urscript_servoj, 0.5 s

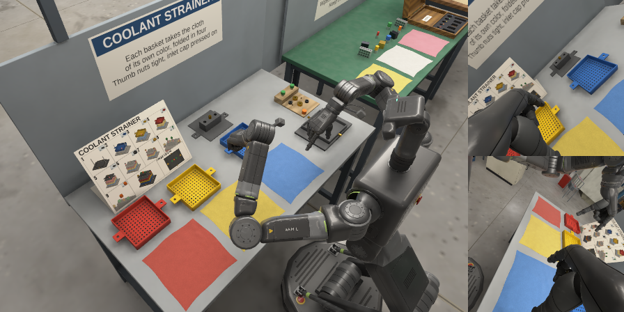R joints 95 42 -64 128 101 -74 12, 315 -43 223, 0 0 -100, 23 97 0, 67, tips 15 -9 124, 16 102 125, 6 43 75, -10 40 66, -21 39 60. L joints 89 52 -50 112 73 -98 42, 472 228 262, 0 0 -100, -98 18 0, 67, tips 15 9 124, 16 -102 125, 6 -43 74, -10 -40 66, -21 -39 60. Torso joints 271. Base. Camera -73 859 1188, 45 -48 -75, -73 -68 0
servoj([1.6620, 0.7341, -1.1143, 2.2269, 1.7612, -1.2974, 0.2114]) # right
rq_move(78) # right
set_thumb([0.015, -0.009, 0.124]) # right
set_index([0.016, 0.102, 0.125]) # right
set_middle([0.006, 0.043, 0.075]) # right
set_ring([-0.010, 0.040, 0.066]) # right
set_little([-0.021, 0.039, 0.060]) # right
servoj([1.5466, 0.9099, -0.8792, 1.9588, 1.2812, -1.7176, 0.7245]) # left
rq_move(78) # left
set_thumb([0.015, 0.009, 0.124]) # left
set_index([0.016, -0.102, 0.125]) # left
set_middle([0.006, -0.043, 0.074]) # left
set_ring([-0.010, -0.040, 0.066]) # left
set_little([-0.021, -0.039, 0.060]) # left
set_torso([0.271])
set_base([0.000, 0.000, 0.0000])

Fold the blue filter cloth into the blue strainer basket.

servoj([1.5974, 0.7180, -1.1527, 2.2450, 1.7001, -1.2591, 0.1743]) # right
rq_move(112) # right
set_thumb([0.014, -0.007, 0.125]) # right
set_index([0.015, 0.100, 0.125]) # right
set_middle([0.006, 0.043, 0.074]) # right
set_ring([-0.010, 0.040, 0.067]) # right
set_little([-0.021, 0.039, 0.059]) # right
servoj([1.4544, 0.8507, -0.8941, 1.9411, 1.3033, -1.5755, 0.5276]) # left
rq_move(112) # left
set_thumb([0.014, 0.007, 0.125]) # left
set_index([0.015, -0.100, 0.125]) # left
set_middle([0.006, -0.043, 0.073]) # left
set_little([-0.021, -0.039, 0.059]) # left
set_base([0.000, 0.000, -0.0001])
